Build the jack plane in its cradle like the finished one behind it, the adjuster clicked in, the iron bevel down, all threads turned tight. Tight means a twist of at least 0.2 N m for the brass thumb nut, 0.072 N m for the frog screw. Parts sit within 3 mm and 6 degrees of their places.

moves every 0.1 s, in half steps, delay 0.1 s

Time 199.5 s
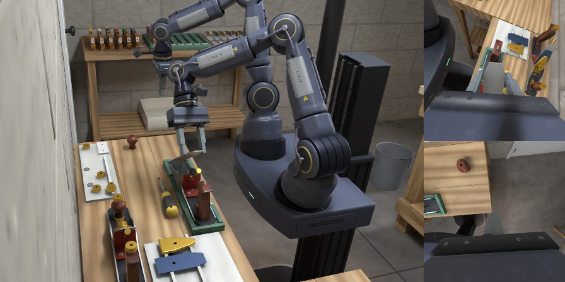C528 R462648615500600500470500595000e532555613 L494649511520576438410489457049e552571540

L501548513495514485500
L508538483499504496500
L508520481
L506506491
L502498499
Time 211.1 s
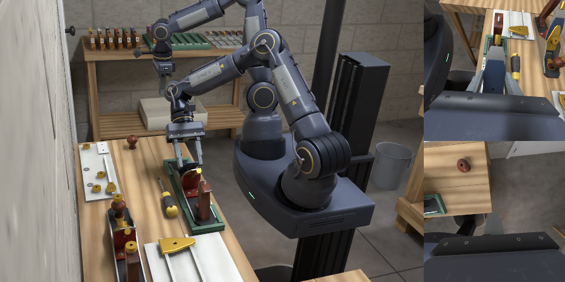C528 R462648615500600500470500595000e532555613 L492665520522570432405500470049e544582548

hold
L503500495
L502502492498500500500
L502504492
L504504493
L504504493
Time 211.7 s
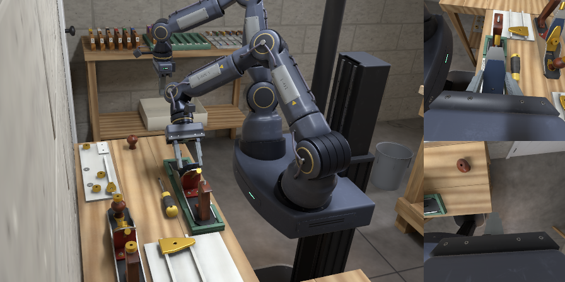C528 R462648615500600500470500595000e532555613 L492666519522570432405500470049e544582548

L504504493
hold
hold
hold
L505502495
L507508489
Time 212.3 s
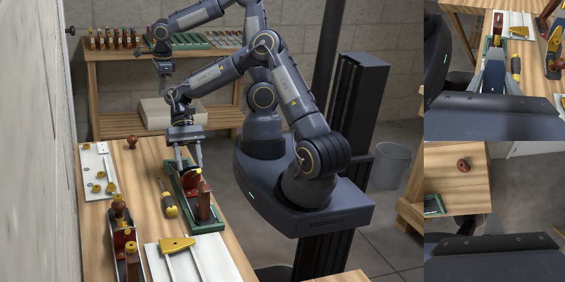C528 R462648615500600500470500595000e532555613 L492667518522570432405500470049e544582548

L507512487
L505512487
L504506491
hold
hold
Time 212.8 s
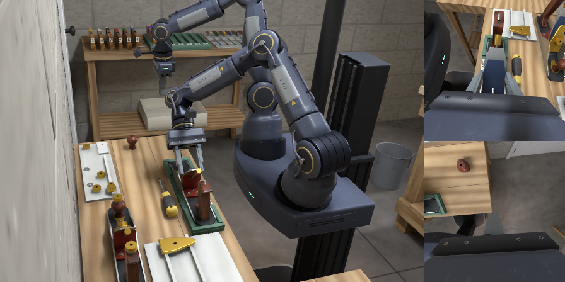C528 R462648615500600500470500595000e532555613 L493669516522570432405500470049e544582548

L503502495500500500510
L502498499500500500508
L498480510
L494458519501498504500
L495434503506484518500
L499424471511468533500
L500430436517456543500
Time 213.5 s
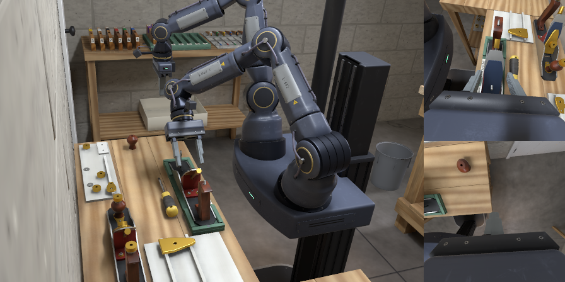C528 R461648615500600500470500595000e532555613 L492661518521572434406496465057e546579546

L500444414518450545497
L500464402519450541500
L499478397518452537500
L500492393517452533500
L500502393517452531497
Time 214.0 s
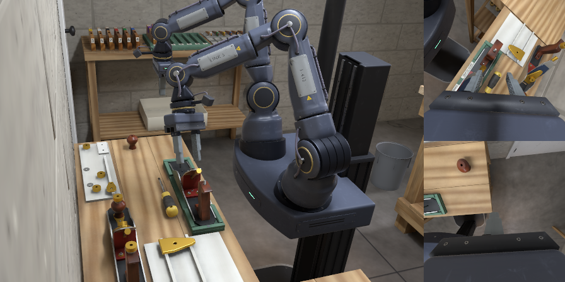C528 R462648615500600500470500595000e532555613 L491649497515588455435474428054e553564531

L500514395518452527500
L498524393519450525500
L499540399521446523500
L499554407524444522500
L499570424524444520500
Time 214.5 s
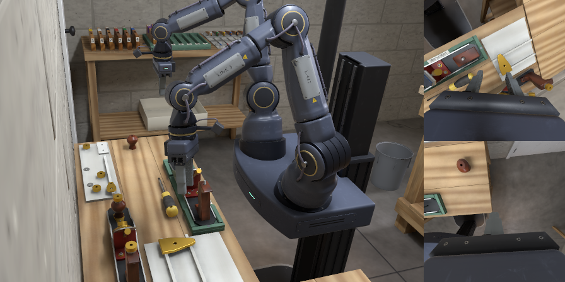C528 R461648615500600500470500595000e532555613 L490654470508597477481479404051e546559514

L500580438525442518500
L500578463522450513500
L499562485517464508500
L501538496509480504500
hold
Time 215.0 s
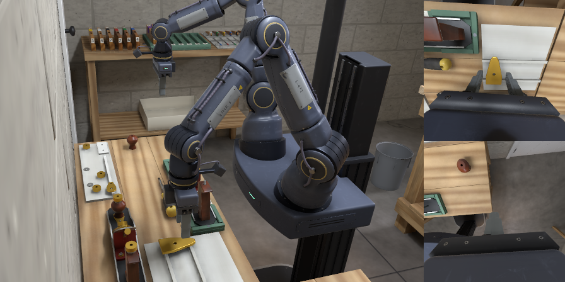C528 R462648615500600500470500595000e532555613 L490673456501600499528499404051e532563498

hold
hold
hold
hold
L502516499500500500497
L502530499500502500500
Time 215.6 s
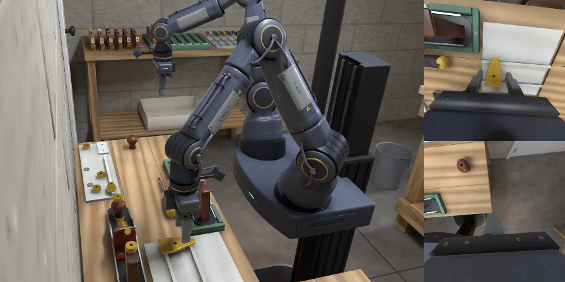C528 R462648615500600500470500595000e532555613 L490675456500600500530500405051e531563497

L502534499
L502526500
L504522501
L502518499
L502512499
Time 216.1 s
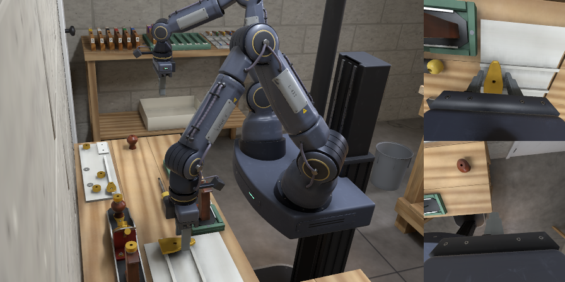C528 R462648615500600500470500595000e532555613 L490682456501600500529500404048e527566496

hold
hold
L502498500500500502460
L502498500500500502460
L502498499500500500460
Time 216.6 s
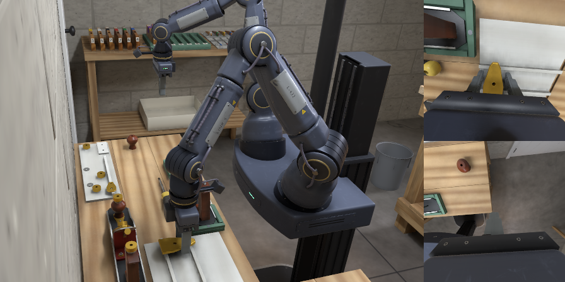C528 R462648615500600500470500595000e532555613 L490684456500600500529500404048e526567495

hold
hold
L500500500500500500460
hold
hold
hold
